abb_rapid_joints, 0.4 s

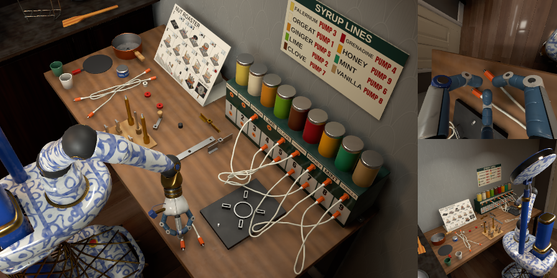R joints 80 36 46 120 100 -60 133, 292 -395 49, -24 -52 -82, 33 75 -57, 20, tips 0 -18 132, 15 9 132, -15 9 132. Torso joints 513. Base. Camera -15 -992 1324, 38 53 -76, 81 -59 0
MoveAbsJ [79.8,36.1,45.9,119.6,100.3,-59.5,132.6], vmax, fine, tool0;
g_MoveTo 19.5;
Set_thumb [0.0,-17.9,132.5];
Set_index [15.3,9.1,132.4];
Set_middle [-15.2,8.7,132.2];
Set_torso [513.1];
Set_base [0.0,0.0,0.0];

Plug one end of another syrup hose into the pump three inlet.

MoveAbsJ [76.3,41.5,42.1,117.4,97.1,-60.1,138.4], vmax, fine, tool0;
g_MoveTo 19.6;
Set_thumb [0.0,-18.1,132.3];
Set_index [14.8,8.8,131.9];
Set_middle [-15.5,8.8,132.4];
Set_base [0.2,0.1,0.0];
